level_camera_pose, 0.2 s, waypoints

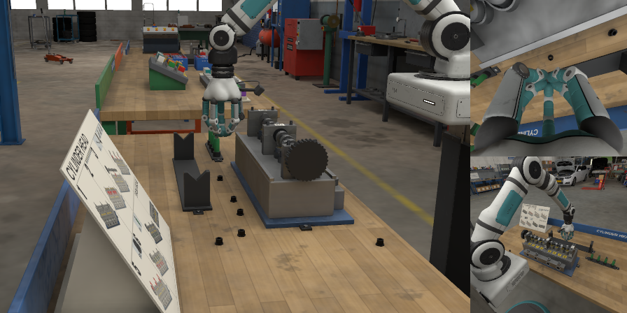R -30 332 1467, 0 100 0, -90 0 -43, 9, tips 0 -16 143, 9 -4 142, 7 9 142, -6 9 142, -10 -4 142. Base. Camera 466, 0 26 96, 100 -1 0
R493583617500600500410500457009t500500500i500500500m500500500r500500500l500500500 B500500500

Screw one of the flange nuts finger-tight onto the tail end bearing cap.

R490593617500600500420500440000t500515492i482507486m488484486r512484486l518507487
